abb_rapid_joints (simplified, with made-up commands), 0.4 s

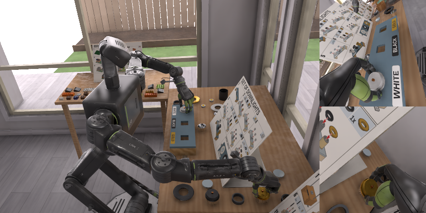R joints 79 22 -76 40 92 -55 -28, 694 -174 866, 0 0 -100, 77 63 0, 45, tips 15 16 124, 24 76 125, 6 76 125, -10 40 65, -21 39 59. L joints 88 114 -97 134 103 -50 -33, 272 350 896, 0 1 -100, -69 72 1, 54, tips 16 -12 125, 24 -81 126, 6 -82 125, -10 -40 66, -22 -39 59. Torso joints 371. Base. Camera 567 -977 1752, -27 81 -52, 96 27 -8
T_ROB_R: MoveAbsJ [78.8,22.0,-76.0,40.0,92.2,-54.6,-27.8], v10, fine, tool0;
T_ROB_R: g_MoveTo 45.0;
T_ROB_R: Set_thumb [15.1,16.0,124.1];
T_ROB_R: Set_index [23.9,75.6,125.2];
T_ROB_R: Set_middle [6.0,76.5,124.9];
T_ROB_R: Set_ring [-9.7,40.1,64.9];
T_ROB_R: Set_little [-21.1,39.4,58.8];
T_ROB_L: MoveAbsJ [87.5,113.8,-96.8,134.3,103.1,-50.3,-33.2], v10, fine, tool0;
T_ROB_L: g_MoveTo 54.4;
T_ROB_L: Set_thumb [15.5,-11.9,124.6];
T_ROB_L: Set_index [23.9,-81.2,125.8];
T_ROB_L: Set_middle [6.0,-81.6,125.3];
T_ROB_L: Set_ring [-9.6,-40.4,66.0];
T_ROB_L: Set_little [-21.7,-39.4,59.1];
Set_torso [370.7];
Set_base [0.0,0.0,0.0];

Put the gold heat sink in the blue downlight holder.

T_ROB_R: MoveAbsJ [81.5,24.1,-79.0,44.0,93.9,-55.4,-24.8], v50, fine, tool0;
T_ROB_R: g_MoveTo 28.5;
T_ROB_R: Set_thumb [16.1,34.9,121.3];
T_ROB_R: Set_index [22.7,66.6,124.3];
T_ROB_R: Set_middle [6.0,66.8,123.2];
T_ROB_R: Set_ring [-9.7,40.1,60.6];
T_ROB_R: Set_little [-20.1,39.4,55.8];
T_ROB_L: MoveAbsJ [88.7,114.3,-92.8,134.3,105.9,-54.2,-32.6], v50, fine, tool0;
T_ROB_L: g_MoveTo 48.5;
T_ROB_L: Set_thumb [14.5,-16.9,124.6];
T_ROB_L: Set_index [23.9,-76.2,125.8];
T_ROB_L: Set_middle [6.0,-76.6,125.3];
T_ROB_L: Set_ring [-9.7,-40.4,66.1];
T_ROB_L: Set_little [-21.5,-39.4,59.2];
Set_base [-0.2,-0.2,0.0];
